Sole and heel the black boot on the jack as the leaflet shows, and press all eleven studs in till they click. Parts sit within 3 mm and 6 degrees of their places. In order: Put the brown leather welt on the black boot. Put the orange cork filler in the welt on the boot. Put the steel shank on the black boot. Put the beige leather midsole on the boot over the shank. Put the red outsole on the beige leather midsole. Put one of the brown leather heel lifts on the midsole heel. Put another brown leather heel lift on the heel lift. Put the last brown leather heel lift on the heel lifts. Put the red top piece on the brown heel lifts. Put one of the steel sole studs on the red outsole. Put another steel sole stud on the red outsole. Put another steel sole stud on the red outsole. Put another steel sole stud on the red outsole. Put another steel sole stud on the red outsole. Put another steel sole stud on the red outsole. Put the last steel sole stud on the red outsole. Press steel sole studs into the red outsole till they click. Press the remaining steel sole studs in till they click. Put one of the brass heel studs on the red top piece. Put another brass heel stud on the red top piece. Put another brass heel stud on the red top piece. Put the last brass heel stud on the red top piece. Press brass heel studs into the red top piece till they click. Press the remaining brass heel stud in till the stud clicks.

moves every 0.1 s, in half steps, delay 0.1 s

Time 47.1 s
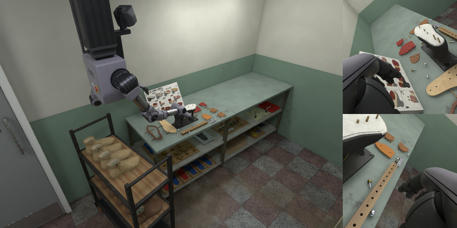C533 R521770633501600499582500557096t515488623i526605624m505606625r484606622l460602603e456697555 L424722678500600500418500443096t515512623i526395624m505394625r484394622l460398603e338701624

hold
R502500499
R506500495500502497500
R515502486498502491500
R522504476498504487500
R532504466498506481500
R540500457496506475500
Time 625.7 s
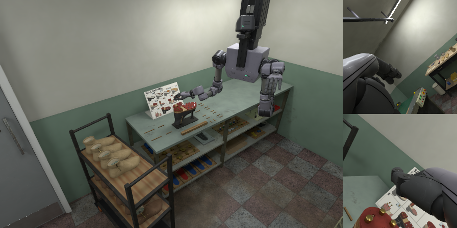C533 R513744676467594509415466541000t555587586i526602625m505599625r483611618l459607598e604729719 L633643516477575438547564561096t515512623i526395624m505394625r484394622l460398603e659701565

Rt475471493i498474495r502472458l507463457
Rt488486495
Rt492496494m500499496r500499494
R500502500t497498498i500502501r500500495l500500497
R498510501t498498498i500500501l500500499
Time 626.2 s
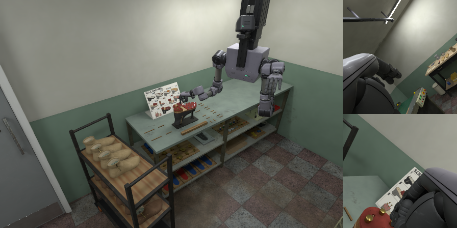C533 R513744676467594509415466541000t523547581i520547624m505544575r489540569l473538560e604729719 L633643516477575438547564561096t515512623i526395624m505394625r484394622l460398603e659701565

R498520501i500499500
R500528500t499499499
R500534500
R500534500
R500530500
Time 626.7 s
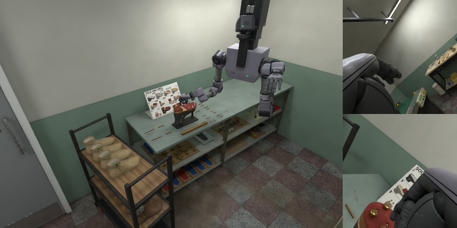C533 R513750676467594509415466541000t521544580i520547625m505544574r489540566l473538560e605728721 L633643516477575438547564561096t515512623i526395624m505394625r484394622l460398603e659701565

R500520500
R500514500
R500510500
R500510500
R500508500
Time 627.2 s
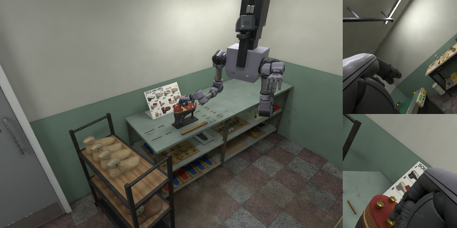C533 R513754676467594509415466541000t521544580i520547625m505544574r489540566l473538560e606728721 L633643516477575438547564561096t515512623i526395624m505394625r484394622l460398603e659701565

R500508500
hold
hold
R503498500
R503492500
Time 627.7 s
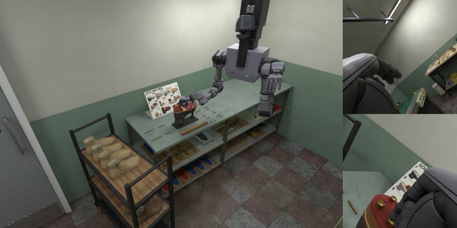C533 R512755676466594509416466541000t521544580i520547624m505544574r489540566l473538560e606728721 L633643516477575438547564561096t515512623i526395624m505394625r484394622l460398603e659701565

R501488502
R500484500
hold
hold
hold
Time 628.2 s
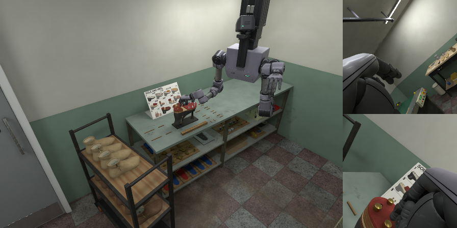C533 R513752676467594509415466541000t521544580i520547625m505544574r489540566l473538560e605728721 L633643516477575438547564561096t515512623i526395624m505394625r484394622l460398603e659701565

R497500500
R488500494
R476500488
R465500484
R462502483
R473506488
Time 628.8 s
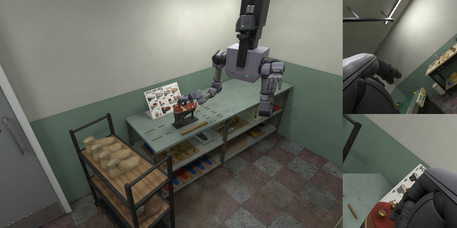C533 R508752674467594509415466541000t521544580i520547625m505544574r489540566l473538560e599729718 L633643516477575438547564561096t515512623i526395624m505394625r484394622l460398603e659701565

R488510494
R498512497
R500512500
R500510500
hold
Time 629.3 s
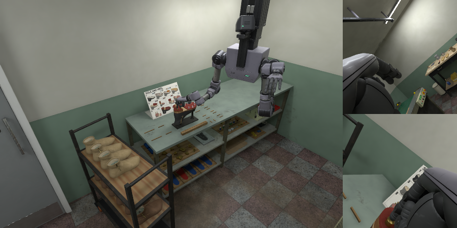C533 R505754672467594509416466541000t521544580i520547625m505544574r489540566l473538560e597730717 L633643516477575438547564561096t515512623i526395624m505394625r484394622l460398603e659701565

R502508499
R500506500
R500500500
R503492500
R502486499i500501500
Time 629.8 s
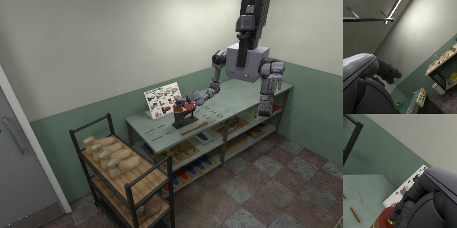C533 R505754672467594509415466541000t521544580i520547624m505544574r489540566l473538560e597730717 L633643516477575438547564561096t515512623i526395624m505394625r484394622l460398603e659701565

R500484500
hold
hold
Ri500502501
hold
R498500501
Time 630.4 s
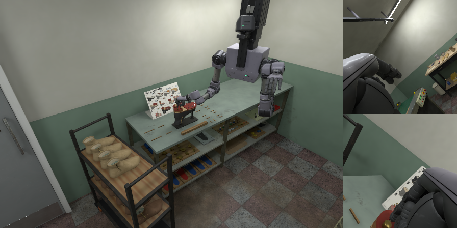C533 R505752672467594509415466541000t521544580i520546624m505544574r489540566l473538560e597730717 L633643516477575438547564561096t515512623i526395624m505394625r484394622l460398603e659701565

R495500506
R489500516
R484500525
R479500531
R479502531
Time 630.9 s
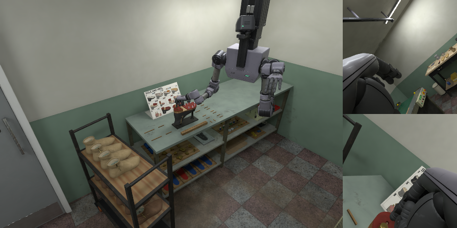C533 R502752676467594509415466541000t521544580i520547625m505544574r489540566l473538560e592728723 L633643516477575438547564561096t515512623i526395624m505394625r484394622l460398603e659701565

R482504526
R491508514
R496510505
R500510503
R501510502
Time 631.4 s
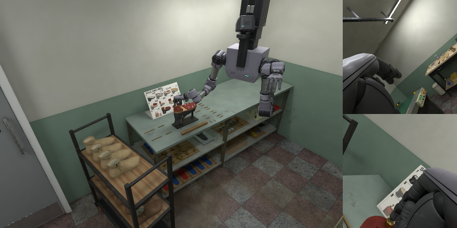C533 R499754680467594509415466541000t521544580i520547625m505544574r489540566l473538560e589726728 L633643516477575438547564561096t515512623i526395624m505394625r484394622l460398603e659701565

R500508500
R500508500
hold
hold
R502500499
R503492500
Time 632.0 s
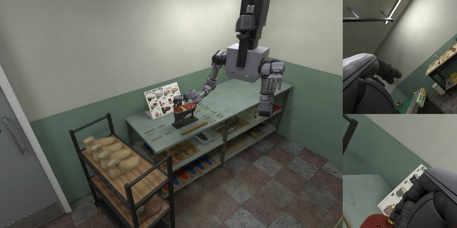C533 R499755681466594509415466541000t521544580i520547624m505544574r489540566l473538560e589726728 L633643516477575438547564561096t515512623i526395624m505394625r484394622l460398603e659701565

R500486500
R500484500
R500490500
hold
hold
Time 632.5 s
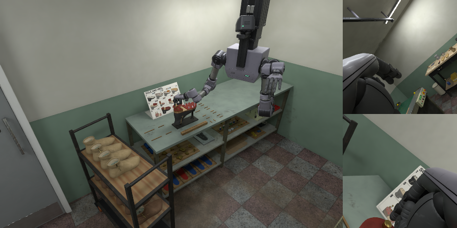C533 R499752681467594509415466541000t521544580i520547625m505544574r489540566l473538560e589725729 L633643516477575438547564561096t515512623i526395624m505394625r484394622l460398603e659701565

hold
R509500508
R519500518
R528502527
R528504527
R522508519
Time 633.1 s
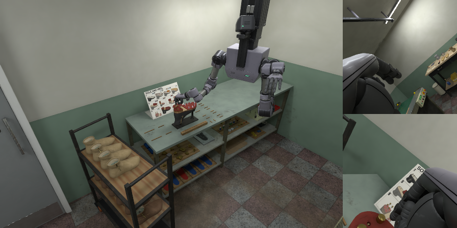C533 R503752684467594509415466541000t521544580i520547625m505544574r489540566l473538560e591724733 L633643516477575438547564561096t515512623i526395624m505394625r484394622l460398603e659701565

R510512510
R504512502
R500510500
R500508500
R500508500
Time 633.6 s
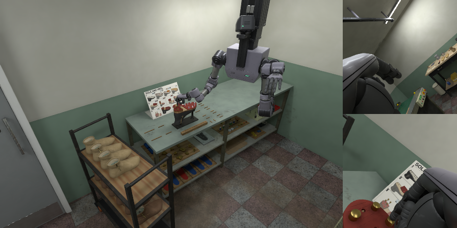C533 R506754686467594509415466541000t521544580i520547625m505544574r489540566l473538560e594723736 L633643516477575438547564561096t515512623i526395624m505394625r484394622l460398603e659701565

hold
hold
R500500500
R500492500
R500486500
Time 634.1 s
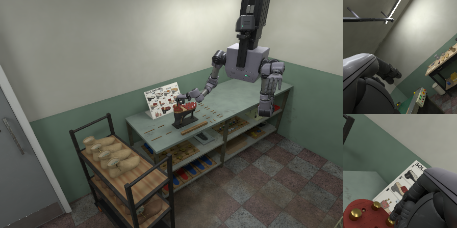C533 R506755686467594509415466541000t521544580i520547625m505544574r489540566l473538560e594723736 L633643516477575438547564561096t515512623i526395624m505394625r484394622l460398603e659701565

R500484500
hold
R500496500
hold
hold
R500492500
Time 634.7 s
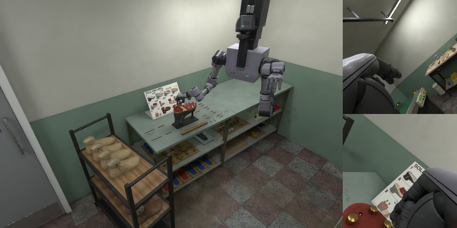C533 R506752686467594509415466541000t521544580i520547625m505544574r489540566l473538560e593722736 L633643516477575438547564561096t515512623i526395624m505394625r484394622l460398603e659701565

R500482500
R500474500
R500472500
R500482500
hold
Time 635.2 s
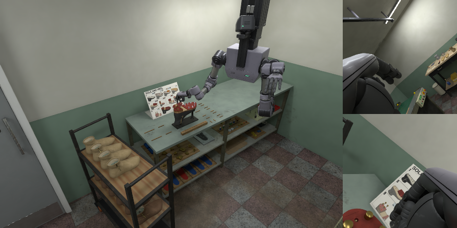C533 R506747686467594509415466541000t521544580i520547625m505544574r489540566l473538560e592722737 L633643516477575438547564561096t515512623i526395624m505394625r484394622l460398603e659701565

hold
R500500500
Rt500500508i501509503m500500504r500500501
Rt498493528i502527505m500503521r500499513l501498505
Rt496470542i504546502m500525542r500507537l500501526
Rt495447534i504546498m500548544r497544553l496525546
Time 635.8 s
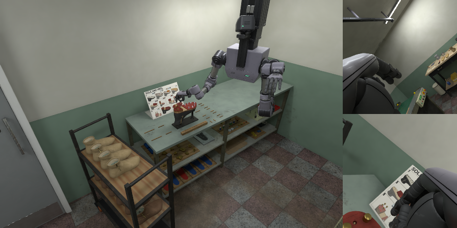C533 R506746686467594509415466541000t520542598i522563629m505544588r489538574l473536563e591722737 L633643516477575438547564561096t515512623i526395624m505394625r484394622l460398603e659701565

Rt496451516i503530496m500558528r495561542l489555541
Rt498472502i502519496r496552518l488559519
Rt499489498m500520501r498526501
Rr499513498l496517494
hold
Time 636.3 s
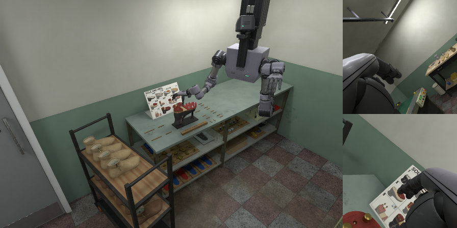C533 R506746686467594509415466541096t515489623i526603625m505606625r484601623l461597606e591722737 L633643516477575438547564561096t515512623i526395624m505394625r484394622l460398603e659701565

R500494500l499505497
R500478500
R500458500l500501500
R500438500l500501500
R500424500
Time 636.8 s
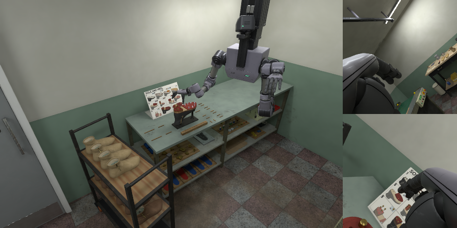C533 R506741686467594509415466541096t515488623i526603625m505606626r484606622l460602603e589721738 L633643516477575438547564561096t515512623i526395624m505394625r484394622l460398603e659701565

R499414498
R499414498
R500426500
R501444502
R500462500
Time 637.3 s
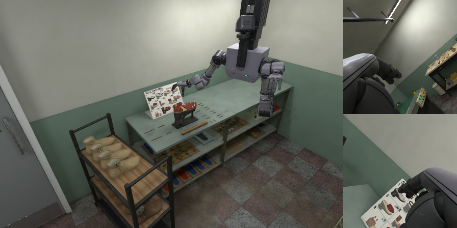C533 R506719686467594509415466541096t515488623i526603625m505606626r484606622l460602603e574717740 L633643516477575438547564561096t515512623i526395624m505394625r484394622l460398603e659701565

R500478500
R500490500
hold
hold
hold
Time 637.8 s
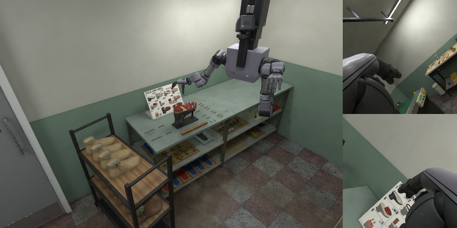C533 R506716686467594509415466541096t515488623i526603625m505606626r484606622l460602603e571716740 L633643516477575438547564561096t515512623i526395624m505394625r484394622l460398603e659701565

hold
hold
hold
hold
hold
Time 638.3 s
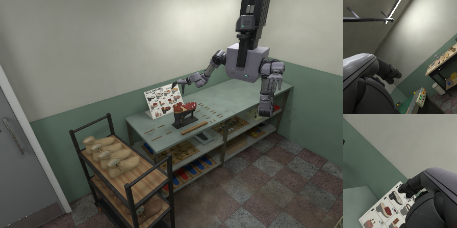C533 R506716686467594509415466541096t515488623i526603625m505606626r484606622l460602603e571716740 L633643516477575438547564561096t515512623i526395624m505394625r484394622l460398603e659701565

hold
hold
hold
hold
hold
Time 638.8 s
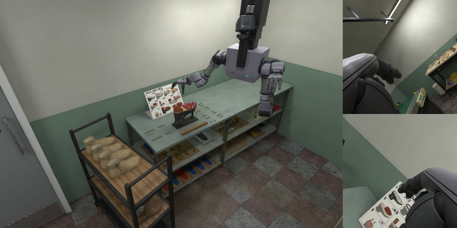C533 R506716686467594509415466541096t515488623i526603625m505606626r484606622l460602603e571716740 L633643516477575438547564561096t515512623i526395624m505394625r484394622l460398603e659701565

done
